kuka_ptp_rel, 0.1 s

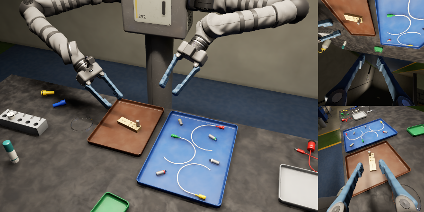R joints 84 48 -100 110 -89 30 -29, 532 -21 956, 22 77 -60, 96 -28 -1, 52. L joints 110 71 -110 132 -136 51 -135, 547 212 1078, 69 -38 -62, 38 92 -13, 40. Camera 1322 423 1651, -74 -24 -63, -30 95 -1

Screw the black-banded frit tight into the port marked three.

END
